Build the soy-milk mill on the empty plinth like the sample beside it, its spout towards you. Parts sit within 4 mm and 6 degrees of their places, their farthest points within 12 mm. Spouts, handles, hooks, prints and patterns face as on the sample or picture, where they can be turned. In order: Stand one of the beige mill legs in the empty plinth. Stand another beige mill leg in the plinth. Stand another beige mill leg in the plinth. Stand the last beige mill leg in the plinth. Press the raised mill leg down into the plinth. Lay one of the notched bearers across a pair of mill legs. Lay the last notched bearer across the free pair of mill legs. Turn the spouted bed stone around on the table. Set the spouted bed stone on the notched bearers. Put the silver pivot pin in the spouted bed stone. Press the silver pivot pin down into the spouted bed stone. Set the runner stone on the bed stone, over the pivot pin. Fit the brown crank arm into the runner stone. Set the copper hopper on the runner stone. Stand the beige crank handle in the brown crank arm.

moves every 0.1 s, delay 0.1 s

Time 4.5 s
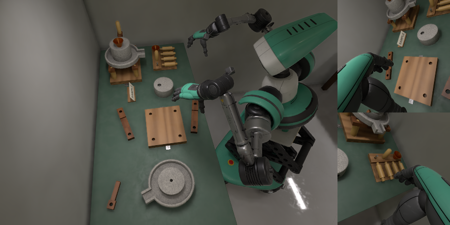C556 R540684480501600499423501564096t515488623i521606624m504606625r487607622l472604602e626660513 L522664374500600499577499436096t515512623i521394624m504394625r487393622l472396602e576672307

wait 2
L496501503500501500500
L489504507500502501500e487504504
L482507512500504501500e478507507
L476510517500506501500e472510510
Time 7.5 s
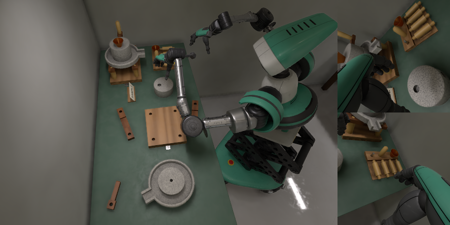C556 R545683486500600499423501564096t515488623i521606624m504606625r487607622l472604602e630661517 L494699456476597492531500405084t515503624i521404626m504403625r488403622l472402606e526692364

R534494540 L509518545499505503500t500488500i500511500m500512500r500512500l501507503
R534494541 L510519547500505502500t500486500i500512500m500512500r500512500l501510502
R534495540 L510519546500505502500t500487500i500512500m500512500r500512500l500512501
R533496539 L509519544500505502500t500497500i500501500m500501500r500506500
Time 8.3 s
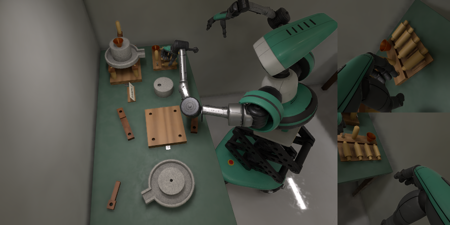C556 R572680518500600499423501564096t515488623i521606624m504606625r487607622l472604602e661668531 L501715492469595494518499402037t516478624i521426625m504425625r488425622l472421610e527697392

R526505530e532508502 L508521538500504502500t500501500i501500500m500501500
R518507522 L507521535501504502500i500499500
R511508513 L506521530501504502500
R504507505 L504519520
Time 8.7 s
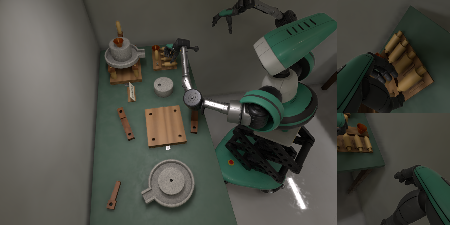C556 R581683530500600499423501564096t515488623i521606624m504606625r487607622l472604602e674672532 L504724508467594496513500401038t515479624i521427625m504426625r488425622l472424609e532699405

L502515510
L501507504
hold
hold
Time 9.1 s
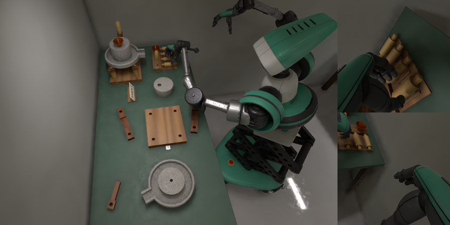C556 R582684530500600499423501564096t515488623i521606624m504606625r487607622l472604602e676673532 L505729512466594496511500401039t515480624i521426625m504426625r488425622l472424609e534701409

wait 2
L500504499
L500509499500501500500
L500514499
L500516499e499504496
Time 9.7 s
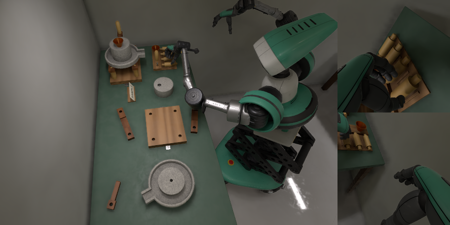C556 R582684530500600499423501564096t515488623i521606624m504606625r487607622l472604602e676673532 L505730512466594496511500401039t515480624i521426625m504426625r488425622l472424609e534701409

L500515498
L500511498
L501506499
hold
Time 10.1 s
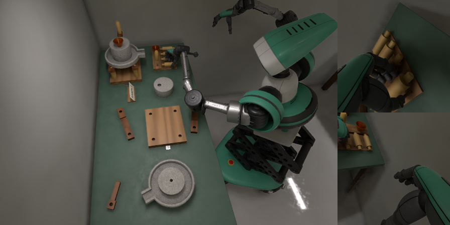C556 R582684530500600499423501564096t515488623i521606624m504606625r487607622l472604602e676673532 L505736511466594497510500401038t515480624i521426625m504427625r488425622l472424609e534703407

hold
Lt500498500i500503500m500502500r500503500l500502500
L500502500t500492500i500508500m500507500r500509500l500507500
Lt500497500i500502500m500500501r500506500l500506500
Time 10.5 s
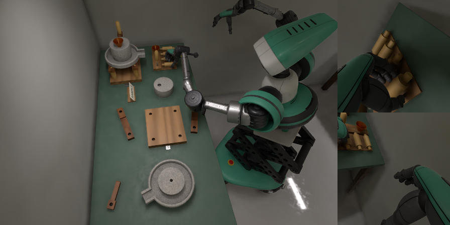C556 R582684530500600499423501564096t515488623i521606624m504606625r487607622l472604602e676673532 L505737511466594497510501401036t515479624i521428625m504429625r488427622l472425609e534704407

Lt501483496i500509498m500504499r500506500l500506500
Lt503469489i499516495m500508497r500504500l500505500
Lt504463484i499521493m501511496
Lt503469488i499519494
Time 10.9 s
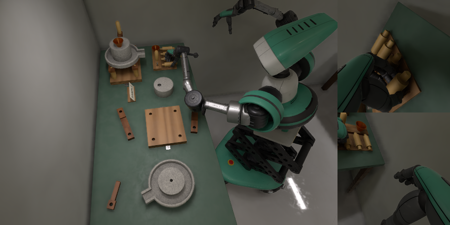C556 R582684530500600499423501564096t515488623i521606624m504606625r487607622l472604602e676673532 L505737511466594497510500401024t515471623i521432625m504432625r488434622l472433609e534704407

Lt503474490i500518495m501510497r500505498l500501500
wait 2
Lr500502500
L500499500
L500494500
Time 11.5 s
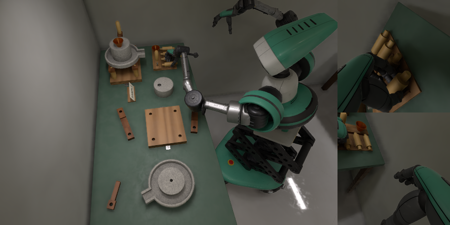C556 R582684530500600499423501564096t515488623i521606624m504606625r487607622l472604602e676673532 L505737511466594497510500401024t516471623i521432625m504432625r487437621l472434609e534704407

L501486499
L505476496501499498500
L511469491501498494500
L518470484502497489500
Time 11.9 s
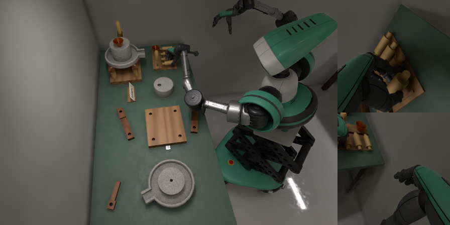C556 R582684530501600499423501564096t515488623i521606624m504606625r487607622l472604602e676673532 L506732511467594497511500401023t516471623i521432625m504432625r487438621l472434609e534702407

L523476479502496486500t502471488i499519493m500510496r501502500
L526482476503495483500t502467486i499521493m500512496r501503499
L528486474503494482500t503463482i499523491m500513495
L529489474503494482500t504462481i499524491r500502499e494508476
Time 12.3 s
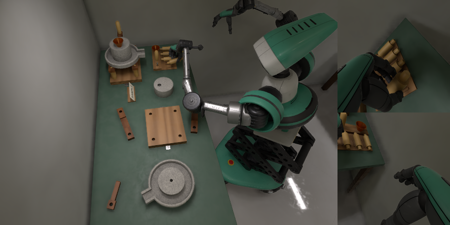C556 R582684530500600499423501564096t515488623i521606624m504606625r487607622l472604602e676673532 L515722503485599499516501401023t516470623i521432625m504432625r488438621l472434609e531702401

L529493474504495482500r500503499e495509475
L526498477504495484500t503464482
L522505480503496486500t503465483i498523491
L515511486502497490500
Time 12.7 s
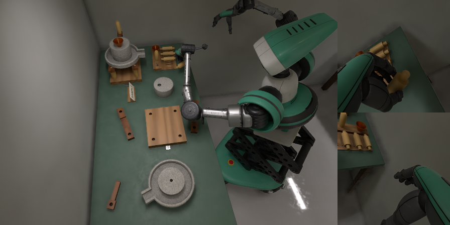C556 R582684530500600499423501564096t515488623i521606624m504606625r487607622l472604602e676673532 L527719493508600504524502403023t516470623i522432625m504433625r488438621l472434609e529706391

L508513492501498494500t503466485i499523492
L503508497t501473489i500519494m501510496r500501500
L501503499t500477492i500517495m501508497r501500500
Lt500478492i500516495
